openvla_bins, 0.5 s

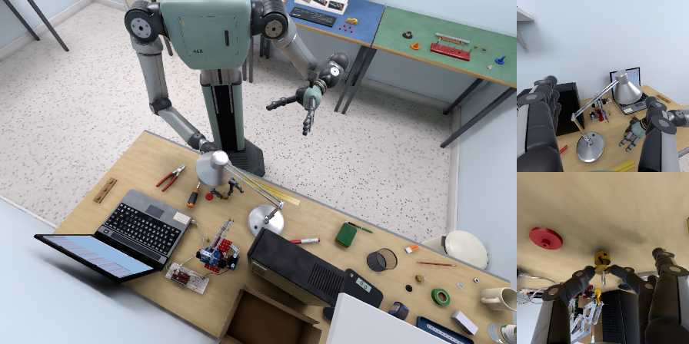R -159 106 1113, 20 84 50, 91 -35 23, 21, tips 0 -21 145, 23 78 145, 0 18 146, -23 78 145. L 97 -182 764, -67 67 -31, -73 -54 42, 126, tips 0 76 145, 23 -74 147, 0 -74 147, -23 -74 147. Base. Camera 1073, 3 -48 -88

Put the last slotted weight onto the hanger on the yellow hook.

131 141 122 128 130 132 12 128 128 128 128 128 128 128 128 128 128 128 128 128 128 128 128 128 128 255 128 128 128 128 128 128 128 128 128 128 128 128 128 128 128
